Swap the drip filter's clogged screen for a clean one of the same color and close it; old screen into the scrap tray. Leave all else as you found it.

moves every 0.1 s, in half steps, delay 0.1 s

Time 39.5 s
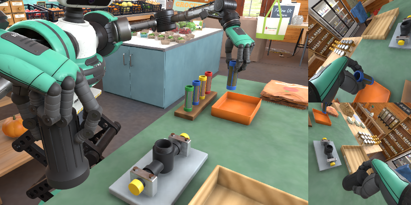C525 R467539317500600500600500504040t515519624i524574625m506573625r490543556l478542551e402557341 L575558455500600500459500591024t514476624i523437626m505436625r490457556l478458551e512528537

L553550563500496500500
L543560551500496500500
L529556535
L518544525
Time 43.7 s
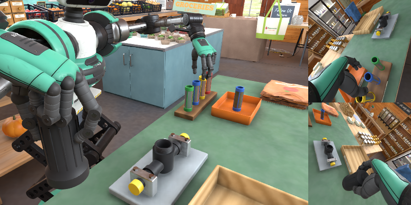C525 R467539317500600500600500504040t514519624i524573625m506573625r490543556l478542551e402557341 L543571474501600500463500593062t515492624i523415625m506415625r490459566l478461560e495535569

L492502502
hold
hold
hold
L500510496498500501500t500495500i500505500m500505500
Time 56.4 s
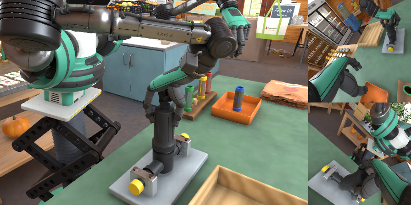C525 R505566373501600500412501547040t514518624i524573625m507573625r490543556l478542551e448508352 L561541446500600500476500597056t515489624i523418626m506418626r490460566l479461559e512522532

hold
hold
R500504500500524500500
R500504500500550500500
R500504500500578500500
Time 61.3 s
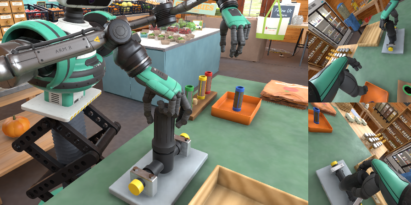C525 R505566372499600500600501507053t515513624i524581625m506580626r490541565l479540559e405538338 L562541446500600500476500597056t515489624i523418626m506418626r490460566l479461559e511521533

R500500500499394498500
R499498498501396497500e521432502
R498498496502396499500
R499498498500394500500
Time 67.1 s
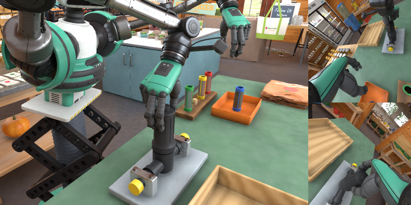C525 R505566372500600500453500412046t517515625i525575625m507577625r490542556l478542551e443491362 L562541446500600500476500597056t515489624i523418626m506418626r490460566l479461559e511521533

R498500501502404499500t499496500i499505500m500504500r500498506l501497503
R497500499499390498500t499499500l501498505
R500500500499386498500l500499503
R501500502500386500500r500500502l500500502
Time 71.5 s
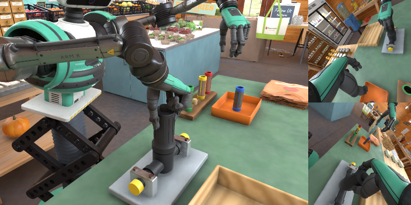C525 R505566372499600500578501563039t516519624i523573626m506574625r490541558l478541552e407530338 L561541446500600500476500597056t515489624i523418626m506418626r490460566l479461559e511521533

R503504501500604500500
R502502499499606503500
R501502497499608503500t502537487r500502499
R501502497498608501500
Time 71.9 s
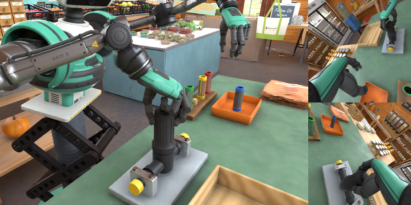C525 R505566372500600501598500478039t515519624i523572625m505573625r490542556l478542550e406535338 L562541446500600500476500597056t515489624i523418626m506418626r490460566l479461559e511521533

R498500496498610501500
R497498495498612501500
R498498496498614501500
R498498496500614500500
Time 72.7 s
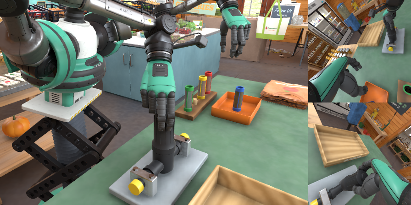C525 R505567372501600500477500403039t515518624i523572626m506573625r490543555l478542550e439493358 L562541446500600500476500597056t515489624i523418626m506418626r490460566l479461559e511521533

R496498500501586502500
R496498500501542502500
R496498500501512502500
hold
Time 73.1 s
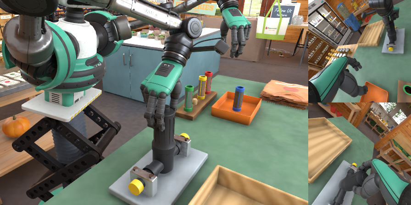C525 R505567372500600499441500419039t514518624i523572626m506573625r490543555l478542550e446493362 L562541446500600500476500597056t515489624i523418626m506418626r490460566l479461559e511521533

hold
Rt501520496i499491498m500491497
Rt500499500i500499500m500499500
Ri500501500m500501500
R496498502502496499500t500499500i500502500m500502500
R498498501500484500500t500499500i500502500m500502500
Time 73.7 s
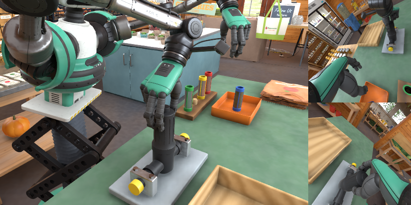C525 R505567372500600500441500419044t515515624i524573626m506574625r490543555l478542550e445493362 L562541446500600500476500597056t515489624i523418626m506418626r490460566l479461559e511521533

R500498500500466500500i500503500m500503500
R500498500500432500500t499495500i500506500m500506500r500498504l500499503
R500498500500402500500t500496500m500504500r500499503
R498498501500390500500t500498500r500498507l501498506
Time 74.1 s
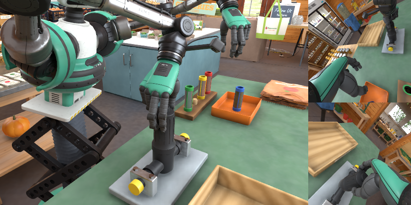C525 R505566372500600500487500401053t515511625i524579626m506580625r490542558l478541553e437493357 L562541446500600500476500597056t515489624i523418626m506418626r490460566l479461559e511521533

R498500501502388499500t500501500r500499504l500499503e408550439
R500500500502388499500t500502500m501500500
R500500500499388498500r500500502l500500502
R501502502499388498500
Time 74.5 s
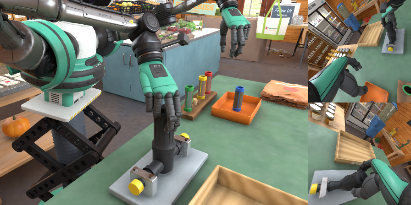C525 R505566372499600500565501424053t515512625i524580626m506580625r490541563l478540556e417508344 L562541446500600500476500597056t515489624i523418626m506418626r490460566l479461559e511521533

R499502503502390499500t500501500r500500502
R499502503502392499500r500500502l500500502
R501502502501392497500
R501502502499392498500l501500501
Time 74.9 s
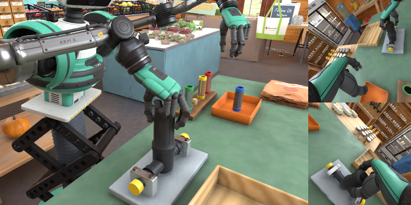C525 R505566372499600500600501497052t515513625i524580626m507580625r490541565l478540559e405537338 L561541446500600500476500597056t515489624i523418626m506418626r490460566l479461559e511521533

R500500500499392498500r500500501l501499501
R499498498500394500500
R499498498502396499500e530412504
R498498496502396499500
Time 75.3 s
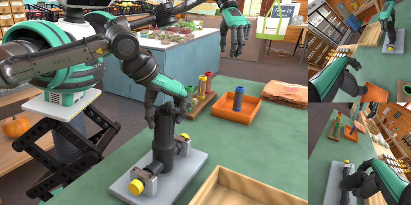C525 R505566372499600499578501562052t515513625i524580626m507580625r490540566l479539560e408528338 L562541446500600500476500597056t515489624i523418626m506418626r490460566l479461559e511521533

R499500498500392500500
R500496500499388498500
R501498502500386500500
R499498503501386502500
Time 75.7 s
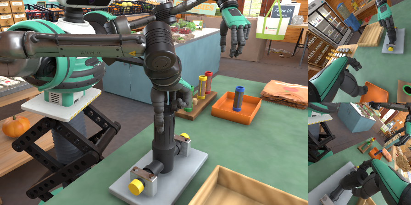C525 R505566372501600499508501600052t515513625i524580626m507580625r490540566l479539560e426513343 L562541446500600500476500597056t515489624i523418626m506418626r490460566l479461559e511521533

R499498503501386502500
R499498503498386501500
R497500503498386501500
R497498503499412503500
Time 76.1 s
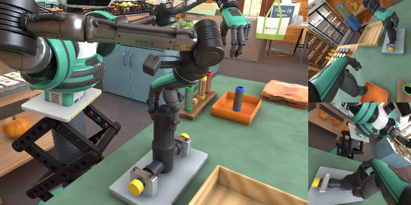C525 R505566372501600501422500563052t515513625i524580626m507580625r490540566l479539560e444509350 L562541446500600500476500597056t515489624i523418626m506418626r490460566l479461559e511521533

R499498503497456503500
hold
hold
R499500498500502500500t500503500i500497500m500497500
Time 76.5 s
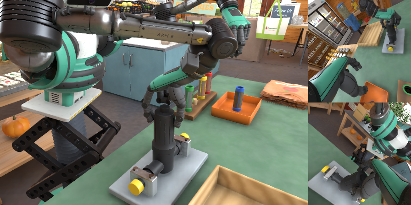C525 R505566372500600500412500547052t515513625i524580626m507580625r490540566l479539560e448509352 L562541446500600500476500597056t515489624i523418626m506418626r490460566l479461559e511521533

R500500500t500505500i500495500m500495500
Rt500505500i500495500m500495500
R498500501500502500500t500505500i500494500m500495500
R498500501500504500500t500499500i500494500m500494500
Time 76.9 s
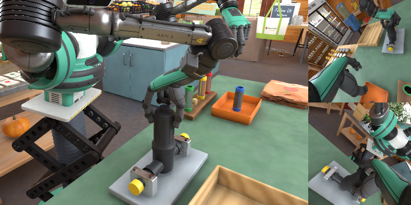C525 R505566372500600500412500548044t515516625i524575626m507575626r490540566l479539560e448509352 L562541446500600500476500597056t515489624i523418626m506418626r490460566l479461559e511521533

R498498501500508500500t500501500i500499500m500499500
R500500500500520500500t501515498i499494499m499494498r500500499l500500499
R502500499500536500500t503530493i499488497m499488496r500500497l500500497
R502500499500566500500t504539487i498482495m499483493l501500497
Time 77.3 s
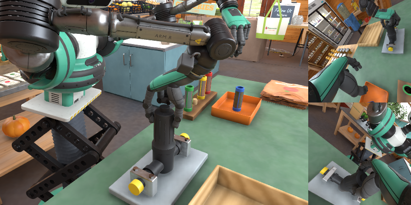C525 R505566372500600500421500561041t515518625i524573626m506574626r490540565l479539559e445509351 L562541446500600500476500597056t515489624i523418626m506418626r490460566l479461559e511521533

R500500500500592500500t504537488m500482493r500500497
R500500500500606500500t504537488i497479495m499480493r500500497l501501497
R500500500500608500500i498479494
R502500499500608500500r500500497l500500498
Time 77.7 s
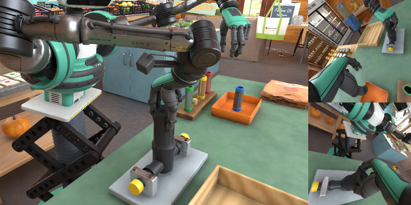C525 R505566372499600500474500597039t515519624i524573626m506574625r491540562l479539556e430513344 L561541446500600500476500597056t515489624i523418626m506418626r490460566l479461559e511521533

R502502499500608500500t504537487m500480493r499500497l500500498 L500500500
R502502499499608498500
R502502499499608498500r500501497l500501498
R502502499500606500500
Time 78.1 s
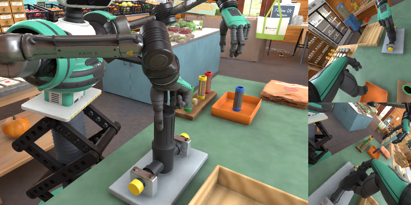C525 R505566373499600499553501585039t515519624i525572626m507574625r490540559l479540553e410525339 L561541446500600500476500597056t515489624i523418626m506418626r490460566l479461559e511521533

R503502501500604500500
R504502500500604500500i496480494r499501499l500501499
R502502499500604500500
R501500497499606503500
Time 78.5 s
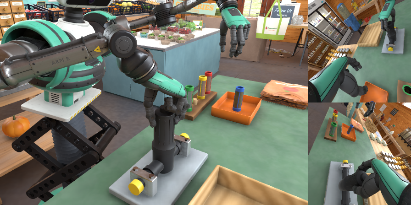C525 R505566372500600500598500522039t515518624i524572625m506573625r490542557l478541552e405540338 L561541446500600500476500597056t515489624i523418626m506418626r490460566l479461559e511521533

R501500497499608503500r500502499l500501499
R500498496498610501500
R498498496500610500500
R498496496500610500500
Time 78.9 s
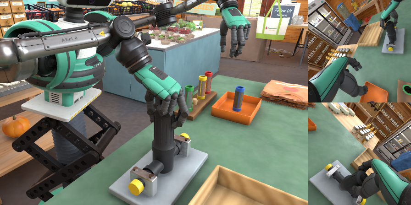C525 R505566372500600500583500444039t516518624i524572625m506573625r490543556l478542551e413513342 L562541446500600500476500597056t515489624i523418626m506418626r490460566l479461559e511521533

R498496496498610501500
R498496496498610501500
R497496497501608502500
R497496497501598502500
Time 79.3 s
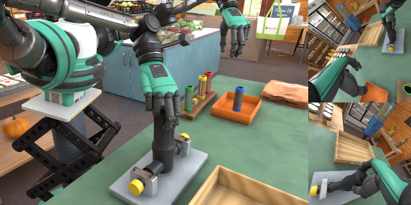C525 R505567372500600500516500401039t516518625i524572625m506573625r490543556l478542551e432494355 L562541446500600500476500597056t515489624i523418626m506418626r490460566l479461559e511521533

R497496499501584502500e561492531
R496496500500568500500e546512510
R493494499501556502500t510539487i497483495
R494494501503544501500
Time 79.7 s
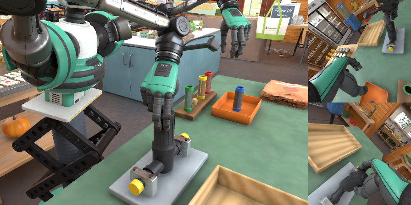C525 R506567372501600499456499410038t507518624i524570625m508574625r490543556l478542551e443494360 L562541445500600500476500597056t515489624i523418626m506418626r490460566l479461559e511520533

R492496502503536501500t515539487
R490494502503524501500t519539488m498479493
Rt522539487
hold
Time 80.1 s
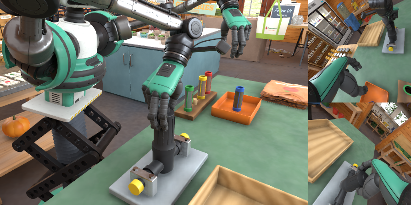C525 R506567371501600499443500418037t503519623i525568625m509574625r490543556l478542551e446494361 L562541445500600500476500597056t515489624i523418626m506418626r490460566l479461559e511521533

Rt525539486m496478492
Rt521535490i497487496m497481493
R489494505503504501500t509515498i498495499m498492498
Rt498500500i500501500m501500500
R490496502503502501500t498499500m500501500
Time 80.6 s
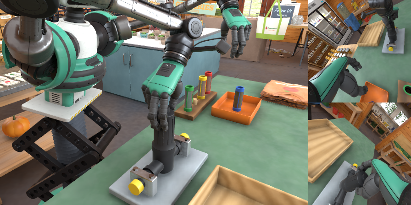C525 R506567371500600499444499417042t505516624i526570625m509575626r490543556l478542551e445494361 L562541445500600500476500597056t515489624i523418626m506418626r490460566l479461559e511521533

R493496503503500501500t498499500i499501500m500501500
R495498503503498501500t499500499i499501500m500502500
R496498502503496501500t500497499i499503500m500505500
R500482500502486499500t506492500i499510500m499509500r500499502l500499501
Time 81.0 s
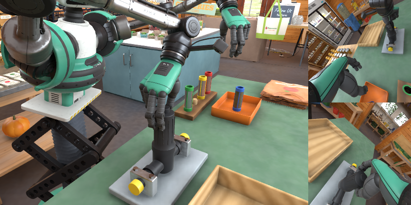C525 R505566372500600500446500416046t503515623i525573625m509578626r490543556l478542551e444494361 L561541446500600500476500597056t515489624i523418626m506418626r490460566l479461559e511521533

R501458502500472500500t509488501i499517500m498513500r500498506l501498505
R499442503500462500500t509487501i499518500m498515500r500498504l501497505e465492490
R498436501500456500500t505490501i500512500m498511500r500498506l501498506
R496432495500452500500t503495500m499505499r500499505
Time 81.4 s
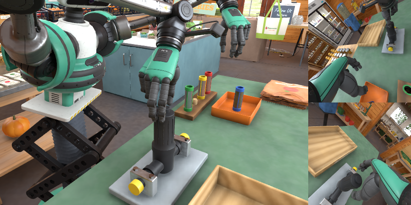C525 R505555372500600500470500405078t513500624i524592626m507594626r490541561l479539556e437492359 L561541446500600500476500597056t515489624i523418626m506418626r490460566l479461559e511521533

R492426488500448500500i500502500m499500499l500501503
R476436467500446500500r500500502l500500502
R458454442500444500500r500500501
R448476425502446499500r500500501
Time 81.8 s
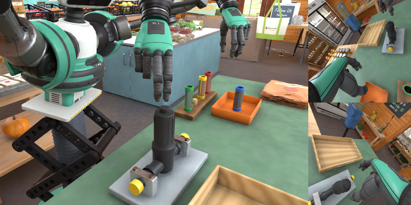C525 R500541365500600500510500401080t515499624i524594626m506594625r490540565l478539559e420497351 L562541446500600500476500597056t515489624i523418626m506418626r490460566l479461559e511521533

R444490418500450500500
R445496420498452501500
R448496425498454501500
R457496440499462503500
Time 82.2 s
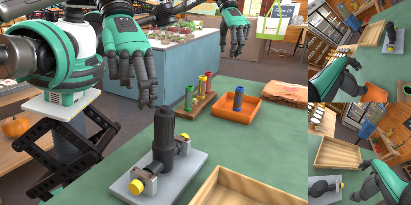C525 R488539347501600500546500411080t515499624i524594626m506594625r490540566l478539560e404527339 L561541446500600500476500597056t515489624i523418626m506418626r490460566l479461559e511521533

R469498457499474503500
R485500476498488501500
R494500492
R497498499499500503500
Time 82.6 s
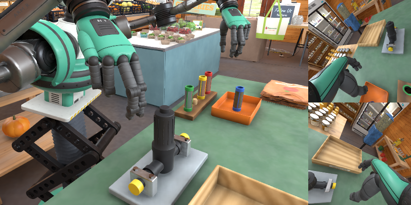C525 R484539340501600500556500417080t515499624i524594626m506594625r490540566l478539560e405541338 L562541446500600500476500597056t515489624i523418626m506418626r490460566l479461559e511521533

hold
R500500500500500500500
hold
hold
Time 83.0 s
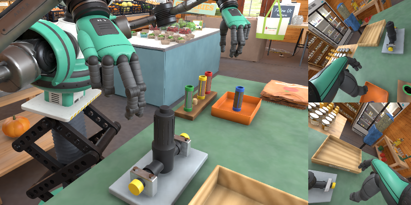C525 R484539340500600500556500417080t515499624i524594626m506594625r490540566l478539560e404541338 L562541446500600500476500597056t515489624i523418626m506418626r490460566l479461559e511521533

hold
hold
hold
hold
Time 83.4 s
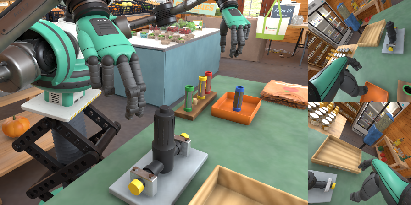C525 R484539341500600500556500417080t515499624i524594626m506594625r490540566l478539560e404541338 L561541446500600500476500597056t515489624i523418626m506418626r490460566l479461559e511521533

hold
hold
hold
hold
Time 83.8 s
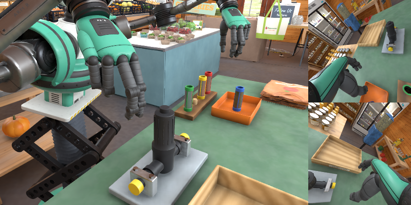C525 R484539340500600500556500417080t515499624i524594626m506594625r490540566l478539560e404541338 L561541446500600500476500597056t515489624i523418626m506418626r490460566l479461559e511521533

done
